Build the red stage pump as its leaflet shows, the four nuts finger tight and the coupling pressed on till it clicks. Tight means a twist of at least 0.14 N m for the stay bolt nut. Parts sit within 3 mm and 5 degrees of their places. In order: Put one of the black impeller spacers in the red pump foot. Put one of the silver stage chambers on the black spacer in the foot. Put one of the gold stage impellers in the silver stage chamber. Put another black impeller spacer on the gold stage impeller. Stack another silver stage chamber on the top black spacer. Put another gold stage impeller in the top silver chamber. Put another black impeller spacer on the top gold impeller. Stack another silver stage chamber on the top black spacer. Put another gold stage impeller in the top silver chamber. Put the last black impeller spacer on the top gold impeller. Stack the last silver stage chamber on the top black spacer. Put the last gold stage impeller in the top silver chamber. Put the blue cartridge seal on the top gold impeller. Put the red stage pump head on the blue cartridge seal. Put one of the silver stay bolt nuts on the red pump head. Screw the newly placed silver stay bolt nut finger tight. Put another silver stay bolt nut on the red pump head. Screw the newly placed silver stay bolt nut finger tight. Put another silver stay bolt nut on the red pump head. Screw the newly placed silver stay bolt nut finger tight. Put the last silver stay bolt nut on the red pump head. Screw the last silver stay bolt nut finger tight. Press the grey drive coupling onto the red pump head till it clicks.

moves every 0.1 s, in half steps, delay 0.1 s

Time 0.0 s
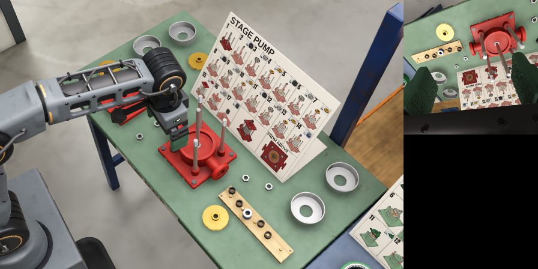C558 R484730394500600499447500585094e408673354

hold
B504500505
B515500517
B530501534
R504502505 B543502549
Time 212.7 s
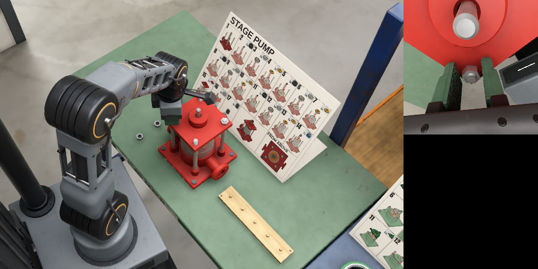C558 R483771429500600500516500401028e450673367

hold
hold
R500500500502500499500
hold
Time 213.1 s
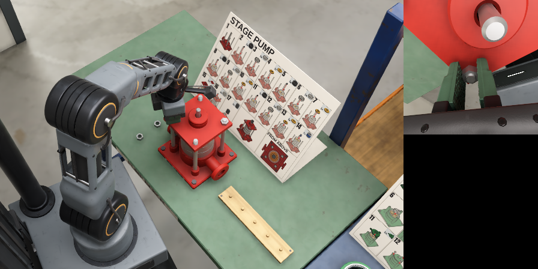C558 R483771429500600500526500403018e450673367

hold
R500500500500542500500
R500500500500584500500
R500500500500598500500
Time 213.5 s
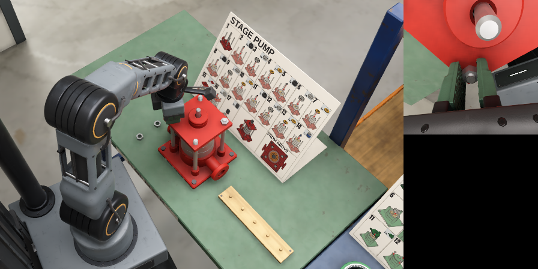C558 R484771429501600500514500401018e450673367

R500500500501598502500
R501500502501598502500
R500500503501598502500
R500500503501598502500
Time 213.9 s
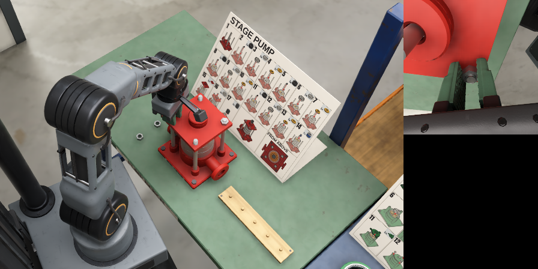C558 R483771429501600499443500418018e450673367

R500500503501598502500
R500500503501598502500
R500500503501598502500
R501500502501598502500
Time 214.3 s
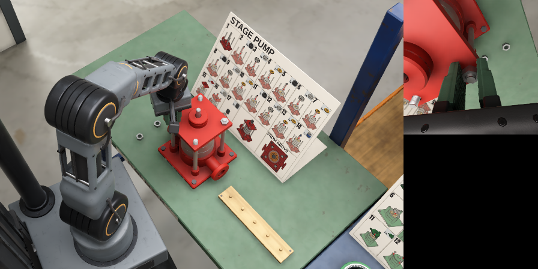C558 R483771429500600499402500478018e450673367

R503500503501598502500
R503500503501600502500
R503500503501600502500
R503500503501598502500
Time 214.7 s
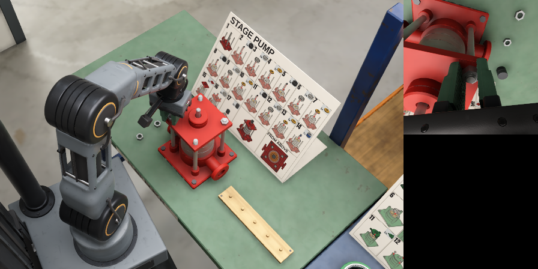C558 R483771429500600499414500550018e450673367

R503500503501598502500
R503500503501600502500
R503500503501596502500
R504500502502578499500
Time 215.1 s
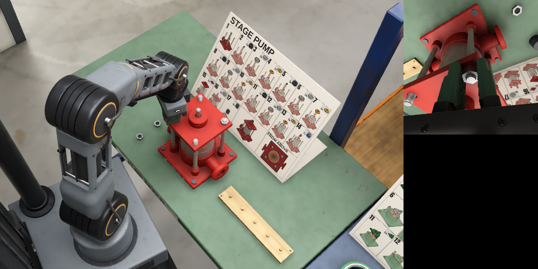C558 R483771429499600499471500596018e451673368

R504500502502554499500
R504500502500530500500
hold
hold
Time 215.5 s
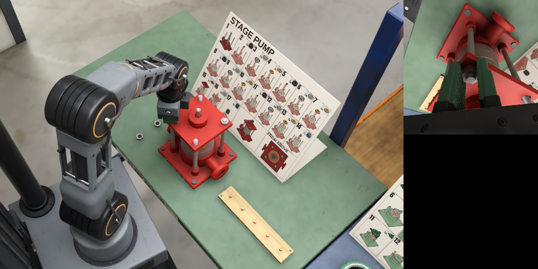C558 R483771429499600500512501599018e451673367

R500500500500500500500
hold
hold
hold
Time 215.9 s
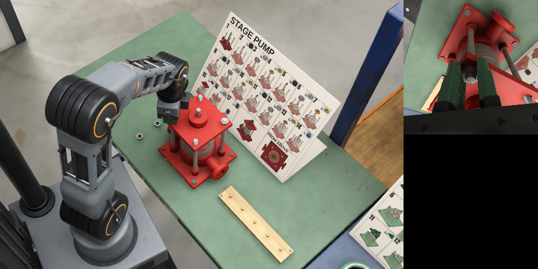C558 R483771429499600500513501599018e451673367

R501500502500500500511
hold
hold
hold
R500500497
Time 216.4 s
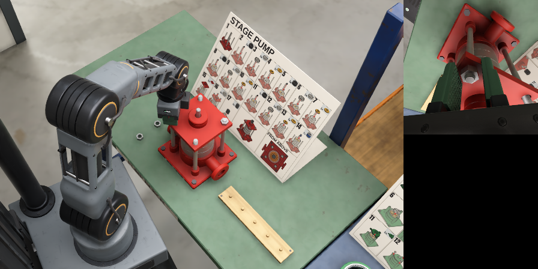C558 R483771430499600500513501599029e451673368

hold
R500500500
hold
hold
R497474503502498499500
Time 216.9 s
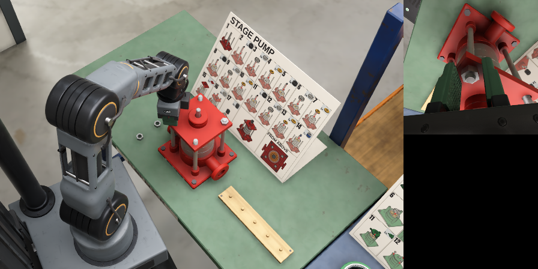C558 R483771429499600500513501599029e451673368

R487454506502488499500
R453464519500458500500
R422492535500426500500
R422526535500410500500
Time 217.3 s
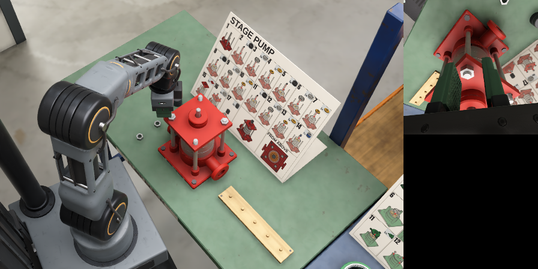C558 R476764433500600500491500600029e448672364

R437554525500406500500
R455574521500406500500
R465586517500408500500
R471596512500408500500
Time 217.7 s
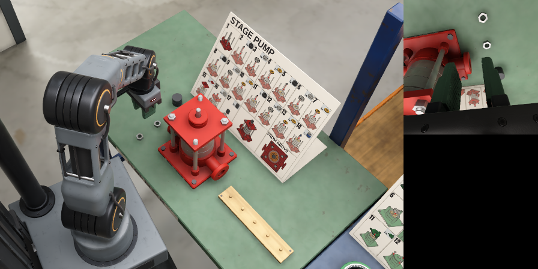C558 R463777438500600499428501570029e448673371

R475602511500408500500
R479606510500408500500
R482604507500412500500
R487584506501428502500
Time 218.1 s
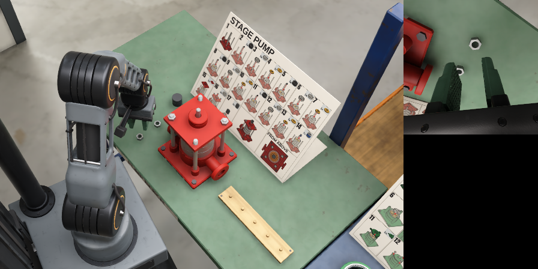C558 R458799440500600499400500508029e450679389

R491558505501450502500
R496530501500474500500
hold
hold
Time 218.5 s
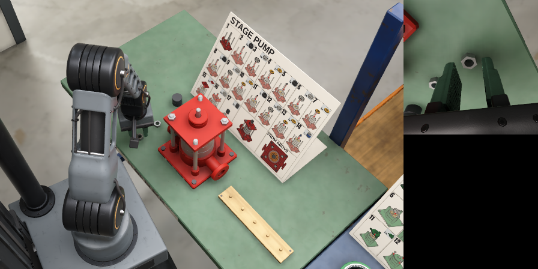C558 R456810441500600499403500476029e451685400

R502500499
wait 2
R502512499500492500500
R504524499500484500500
R503530500500488500500
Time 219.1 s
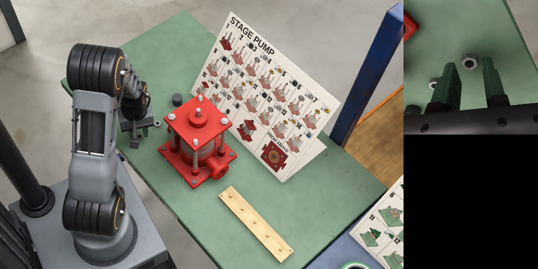C558 R457811441500600499403500474029e451686400

R500528500
R500516500
hold
hold
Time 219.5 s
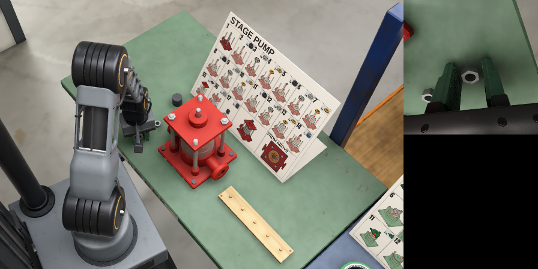C558 R457816441500600499405500469029e452689404

R500498500500500500471
hold
R500500500
hold
hold
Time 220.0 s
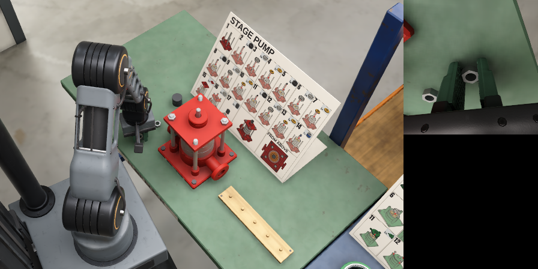C558 R457816441500600499405500469019e452689404

hold
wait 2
R503476500500494500500
R506448500500486500500
R511416498500464500500
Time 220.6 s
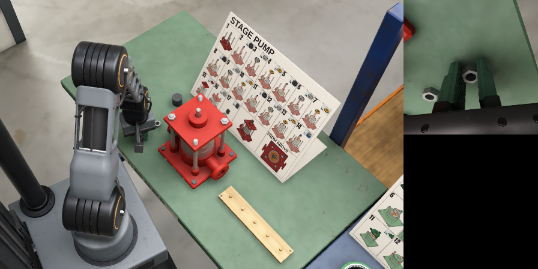C558 R457814441500600499406500467018e452688403

R518394500500440500500
R523382502500428500500
R524378500499424498500
R527376501499422498500
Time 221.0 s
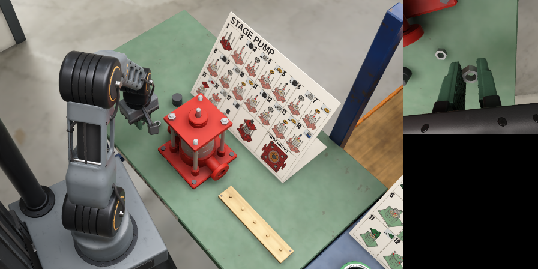C558 R461793441500600500425500434018e450678386

R534378502500418500500
R546388505500414500500
R562404505499412498500
R584432509499410498500
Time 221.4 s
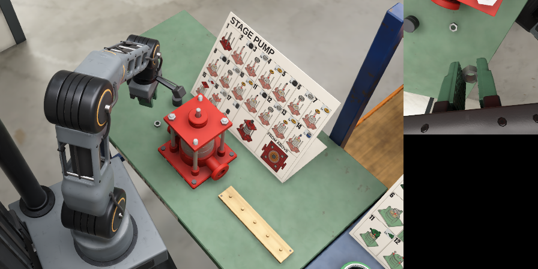C558 R469766442500600500477500403018e448673371

R603462512499410498500
R615494511499416498500
R615516511500426497500
R586528508502442499500
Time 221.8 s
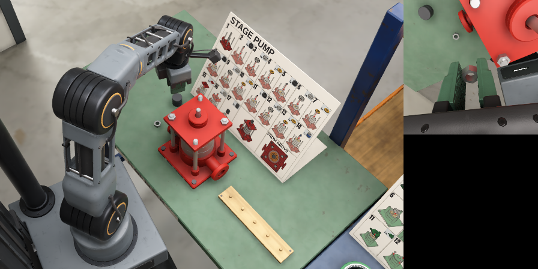C558 R489757444500600500542500409018e454674374

R549530505502458499500
R523520502500476497500
hold
hold
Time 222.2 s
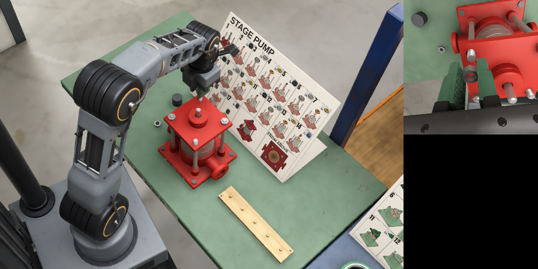C558 R502762445501600500569500428018e460677380

hold
R501514502
R501528502
R501528502
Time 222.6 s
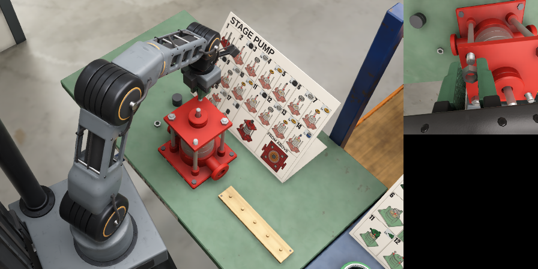C558 R502764445501600500570500428018e460677380

R501520502
R500516500
R500516500
hold
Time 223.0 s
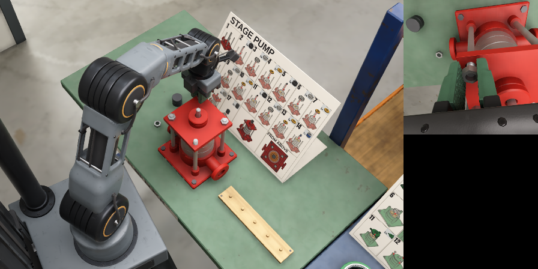C558 R503769446501600500569500428018e461678382

R500502500
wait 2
R500502500501546502500
R500502500501592502500
R500502500500608500500
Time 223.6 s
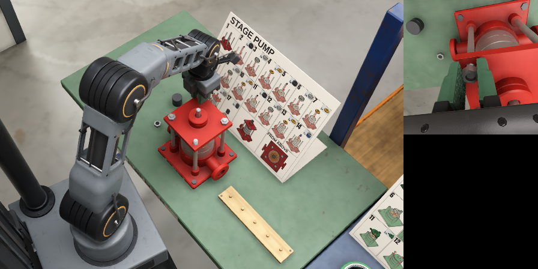C558 R503770446501600500559500419018e462678382

R500502500501610502500
R500502500501612502500
R500502500501612502500
R500502500501610502500
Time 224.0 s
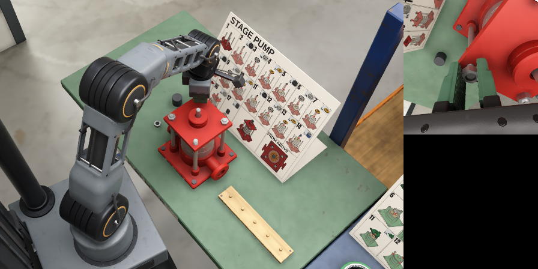C558 R503770445501600500481500402018e462678382

R500502500501612502500
R500502500501612502500
R500502503501610502500
R500502503501610502500
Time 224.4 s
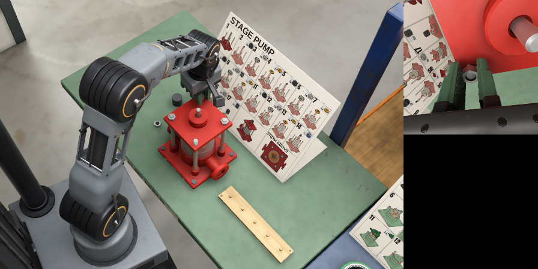C558 R502770445501600499414500448018e462678383

R500502503501612502500
R501502502501612502500
R501502502501612502500
R501502502501612502500
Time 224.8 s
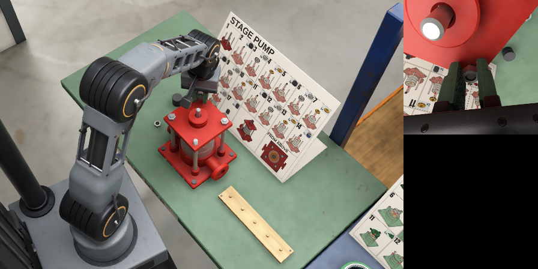C558 R502770445500600499404500528018e462679383

R501502502501612502500
R501502502501610502500
R501502502501610502500
R501502502501612502500
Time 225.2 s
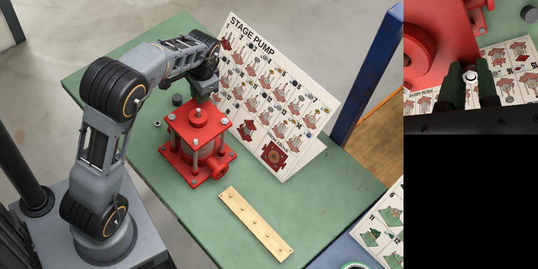C558 R502770445500600499456501590018e462679383

R501502502501612502500
R501502502501612502500
R501502502501612502500
R503502500501610502500
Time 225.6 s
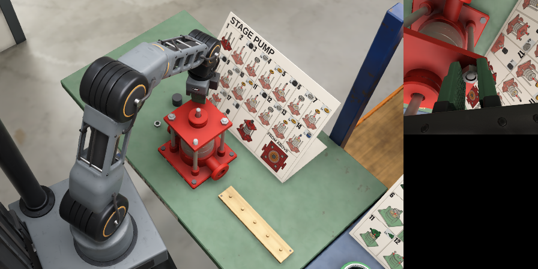C558 R502770446499600500537500593018e462679383

R503502500501610502500
R503502500500612500500
R503502500500612500500
R503502500500610500500
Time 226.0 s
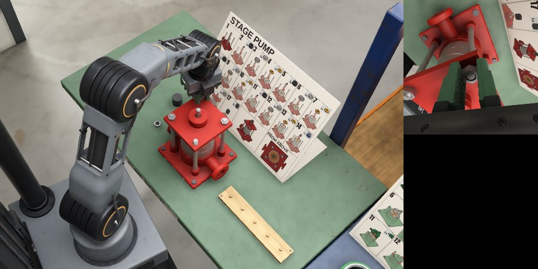C558 R502770446500600500594500535018e462679383

R502502499500602500510
R502502499500564500500
R502500499500524500500
R500500500
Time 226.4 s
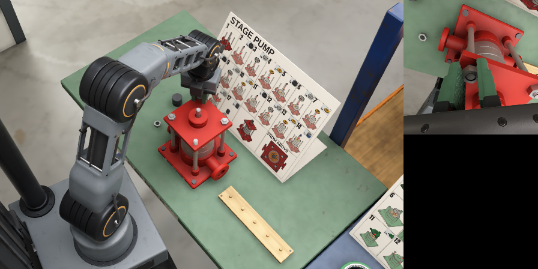C558 R502770446500600500595500468022e462679383

R500500500500492500500
R500498500500452500500
R500496500502408499500
R500498500502388499500
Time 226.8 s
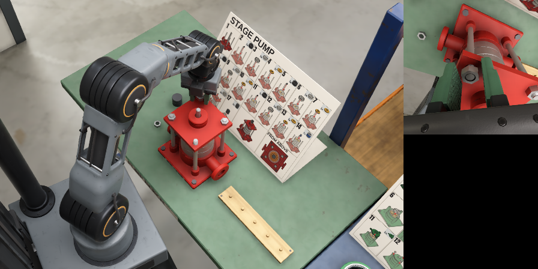C558 R503770446500600500598500481028e462679383

R500500500500386500500
R500500500499386498500
R500500500499384498500
R500500500500384500500
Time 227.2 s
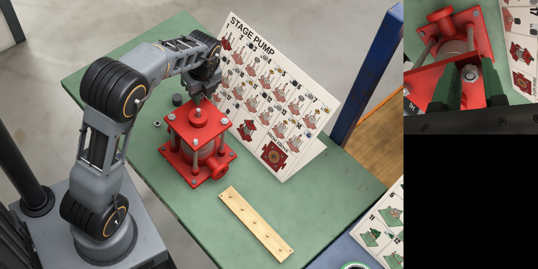C558 R503770446500600501579500561028e462678382

R500500500500386500500
R500500500500386500500
R500500500500384500500
R502500499499384498500
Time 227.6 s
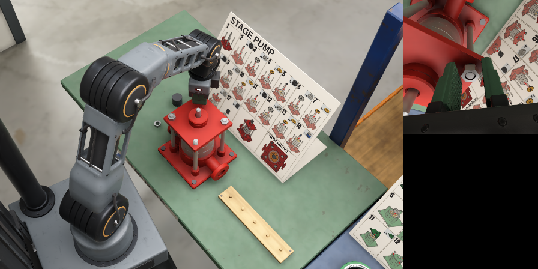C558 R502770446499600500504500600028e462679383

R502500499499386498500
R500498500500386500500
R500500500500386500500
R500500500502384499500
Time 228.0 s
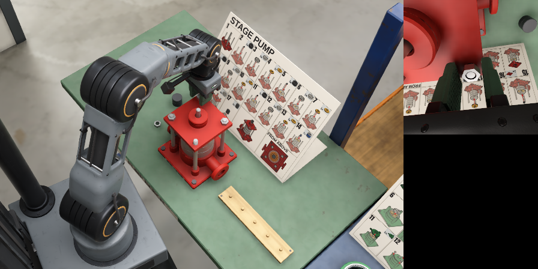C558 R503770446499600499426500567028e462679383

R500500500500384500500
R500500500499384498500
R500500500499386498500
R500500500500386500500
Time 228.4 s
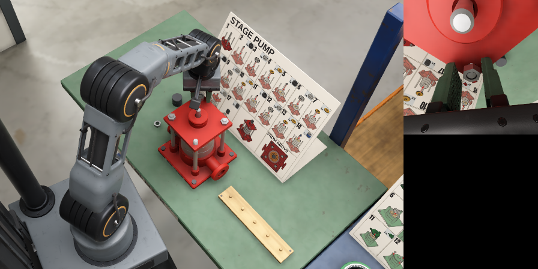C558 R503770446500600499401500486028e462679383

R500500500500384500500
R500500500502384499500
R500500500502386499500
R500500500499386498500
